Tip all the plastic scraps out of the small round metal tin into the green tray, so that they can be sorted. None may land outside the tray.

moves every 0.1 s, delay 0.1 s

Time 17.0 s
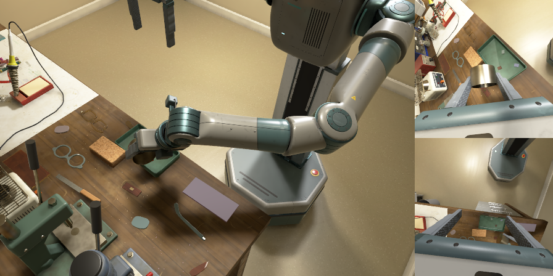C550 R464631453500600500576500435128e449577535 L455683384448580531584540536068e575639371

L514501460478506496500
L514502459478506496500
L514502459478506496500
L514503459478506496500
L514503459479506496500
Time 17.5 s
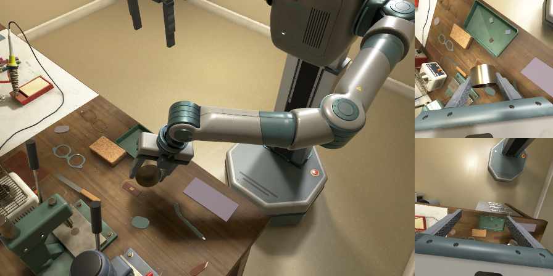C550 R464631453500600500576500435128e449577535 L461685364456590504590543511068e575631369

L514504459479506496500
L514504460478506496500
L513504461478507496500
L513505462478507496500
L512506464479506496500
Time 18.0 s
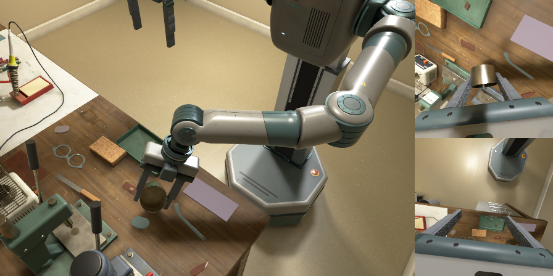C550 R464631453500600500576500435128e449577535 L466687348461590480592538491068e578626367

L511506465478506496500
L510506468478506496500
L510507470478506496500
L509507473479506497500
L508508476479507497500
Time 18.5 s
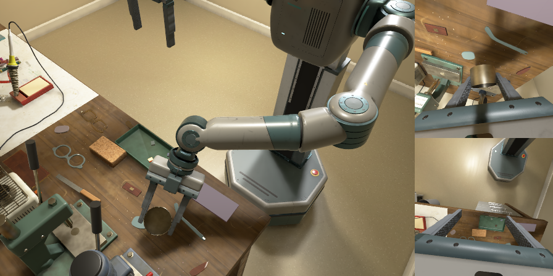C550 R464631453500600500576500435128e449577535 L470690331463580453592524469068e580626366

L508509478479507496500
L506510481478507496500
L505512483478506496500
L504514487480506497500
L504519491486504498500
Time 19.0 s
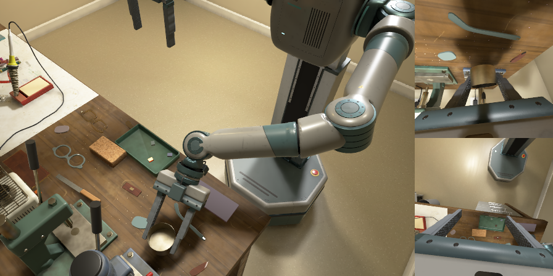C550 R464631453500600500576500435128e449577535 L473695322462563433589506455068e581629365

L504522494
L503519497
L502513499499500500500
hold
hold
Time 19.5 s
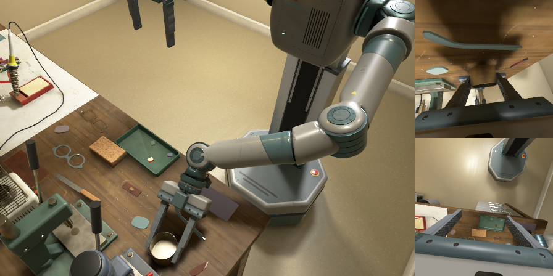C550 R464631453500600500576500435128e449577535 L473704320461557428588500452068e580635367

hold
L502498501500500500534
L503496503
L505493506
L507489510
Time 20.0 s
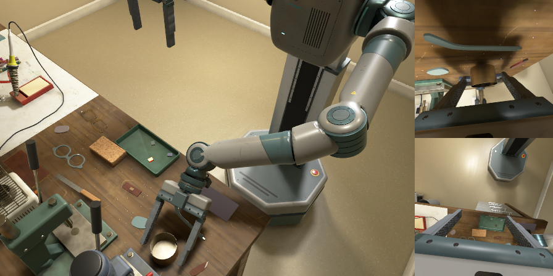C550 R464631453500600500576500435128e449577535 L473703320461557428588500452102e580635367

L512481518
L516472526
L519462534
L521454536500500500526
L521448537
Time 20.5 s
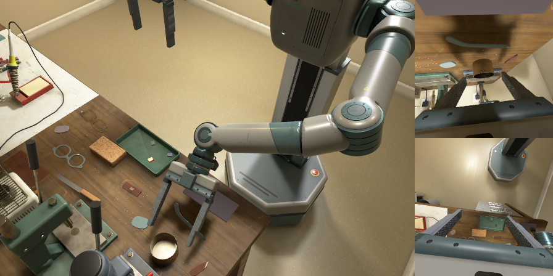C550 R464631453500600500576500435128e449577535 L479693331460557428588500452102e585629363

L521446534
L517448529e507472497
L514456523
L509471514
hold
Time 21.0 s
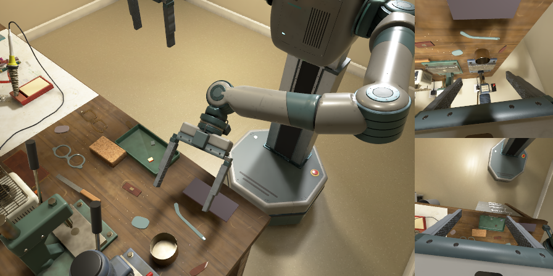C550 R464631453500600500576500435128e449577535 L486671344460557428587500452128e590615360

L502495501
hold
hold
L502499501
hold
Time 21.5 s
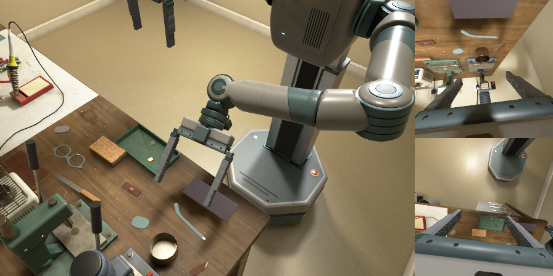C550 R464631453500600500576500435128e449577535 L487669344461557428588500452128e590613361

hold
hold
hold
hold
hold
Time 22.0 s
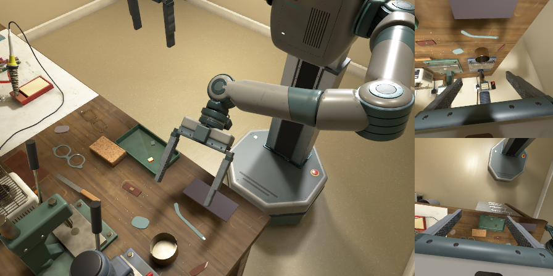C550 R464631453500600500576500435128e449577535 L487669344461557428588500452128e590613361

hold
hold
hold
hold
hold
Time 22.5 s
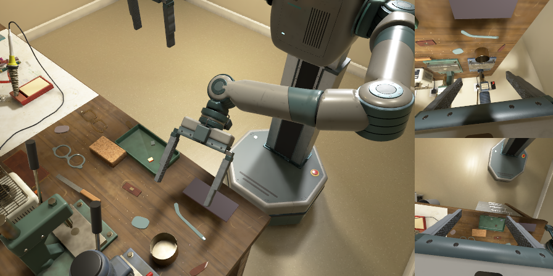C550 R464631453500600500576500435128e449577535 L487669344461557428588500452128e590613361

done
